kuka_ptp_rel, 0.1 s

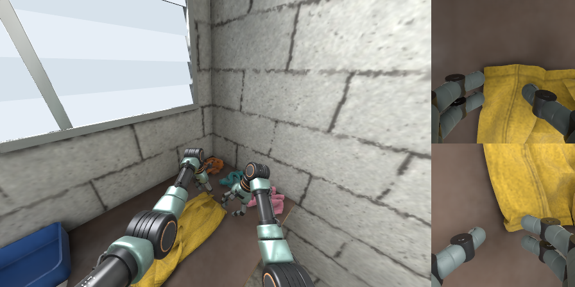R joints 37 -11 81 15 -113 -32, 583 -65 52, 2 40 -92, 70 65 29, 36, tips 0 -27 145, 12 26 147, -12 26 147. L joints 61 -14 40 0 -92 57, 696 57 53, 12 -15 -98, -71 -70 2, 38, tips 0 28 146, 12 -27 147, -12 -27 147. Torso joints 671. Base. Head 0 28. Camera 146 0 621, 88 0 -47, 0 -100 0

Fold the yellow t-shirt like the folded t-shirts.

R: PTP_REL {A1 1.12, A2 -0.34, A3 -2.09, A4 -0.55, A5 -0.09, A6 0.08}
R: GRIP(35.8)
L: PTP_REL {A1 0.06, A2 0.07, A3 -0.38, A4 0.05, A5 0.33, A6 -0.04}
L: GRIP(37.4)
